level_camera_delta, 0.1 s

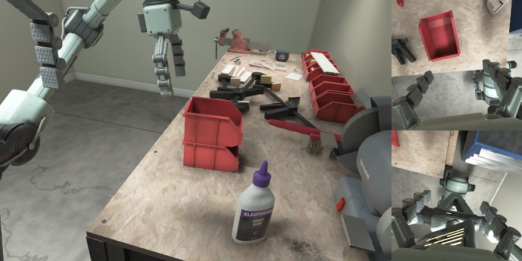R -180 124 241, 0 100 0, -25 0 -97, 116. L -34 206 554, 18 98 -3, -16 0 -99, 116. Camera 1317, 3 50 87, 100 -6 0

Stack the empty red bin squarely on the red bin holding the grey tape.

R500500500 L497500500500500501501
